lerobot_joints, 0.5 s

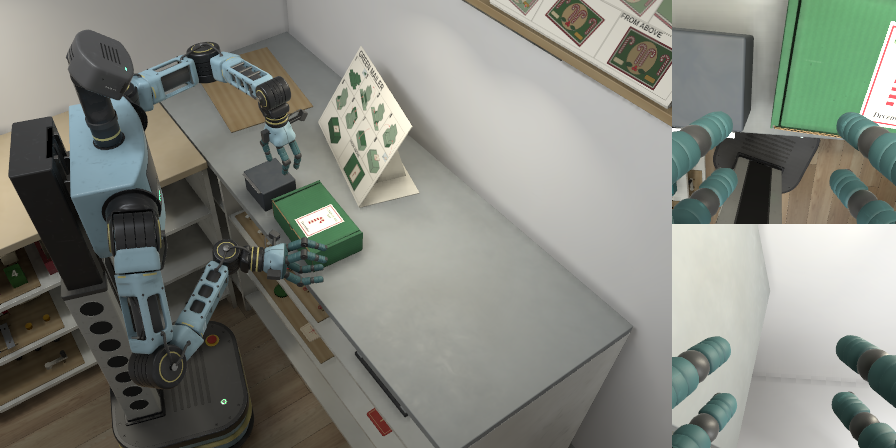R joints -11 46 -36 138 -51 -71 80, 455 -240 170, 95 -26 -14, 14 -4 99, 57, tips 19 -37 131, 19 36 131, -19 37 131, -19 -37 131. L joints 84 36 -77 106 -93 100 1, 447 106 207, 2 -1 -100, 38 -93 1, 56, tips 19 36 131, 19 -36 131, -19 -36 131, -19 36 131. Torso joints 704. Base. Camera 237 -1228 1394, 17 66 -73, 96 -28 -2
{"right_j1.pos": -11.0, "right_j2.pos": 45.9, "right_j3.pos": -35.6, "right_j4.pos": 137.9, "right_j5.pos": -51.0, "right_j6.pos": -71.2, "right_j7.pos": 79.7, "right_grip.pos": 51, "right_thumb_x.pos": 18.6, "right_thumb_y.pos": -36.7, "right_thumb_z.pos": 131.1, "right_index_x.pos": 18.6, "right_index_y.pos": 36.3, "right_index_z.pos": 131.2, "right_middle_x.pos": -18.6, "right_middle_y.pos": 36.7, "right_middle_z.pos": 131.3, "right_ring_x.pos": -18.6, "right_ring_y.pos": -36.7, "right_ring_z.pos": 131.1, "left_j1.pos": 84.3, "left_j2.pos": 36.4, "left_j3.pos": -77.1, "left_j4.pos": 106.0, "left_j5.pos": -92.9, "left_j6.pos": 99.6, "left_j7.pos": 0.8, "left_grip.pos": 50, "left_thumb_x.pos": 18.7, "left_thumb_y.pos": 36.3, "left_thumb_z.pos": 131.1, "left_index_x.pos": 18.6, "left_index_y.pos": -35.8, "left_index_z.pos": 131.0, "left_middle_x.pos": -18.6, "left_middle_y.pos": -35.9, "left_middle_z.pos": 131.3, "left_ring_x.pos": -18.6, "left_ring_y.pos": 35.7, "left_ring_z.pos": 130.9, "t1.pos": 703.7, "forward.pos": 0.0, "left.pos": 0.0, "turn_left.pos": 0.0}

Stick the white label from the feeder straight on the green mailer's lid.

{"right_j1.pos": -10.7, "right_j2.pos": 45.7, "right_j3.pos": -35.3, "right_j4.pos": 137.5, "right_j5.pos": -50.9, "right_j6.pos": -71.3, "right_j7.pos": 79.8, "right_grip.pos": 52, "right_thumb_x.pos": 18.6, "right_thumb_y.pos": -37.1, "right_thumb_z.pos": 131.4, "right_index_x.pos": 18.6, "right_index_y.pos": 37.1, "right_index_z.pos": 131.2, "right_middle_x.pos": -18.6, "right_middle_y.pos": 37.5, "right_middle_z.pos": 131.4, "right_ring_x.pos": -18.6, "right_ring_y.pos": -37.0, "right_ring_z.pos": 131.3, "left_j1.pos": 82.9, "left_j2.pos": 56.2, "left_j3.pos": -72.4, "left_j4.pos": 126.5, "left_j5.pos": -86.3, "left_j6.pos": 101.7, "left_j7.pos": 8.6, "left_grip.pos": 52, "left_thumb_x.pos": 18.7, "left_thumb_y.pos": 36.9, "left_thumb_z.pos": 131.1, "left_index_x.pos": 18.6, "left_index_y.pos": -37.0, "left_index_z.pos": 130.9, "left_middle_x.pos": -18.6, "left_middle_y.pos": -37.1, "left_middle_z.pos": 131.0, "left_ring_x.pos": -18.6, "left_ring_y.pos": 36.9, "left_ring_z.pos": 130.8, "t1.pos": 703.6, "forward.pos": 0.0, "left.pos": -0.1, "turn_left.pos": 0.0}
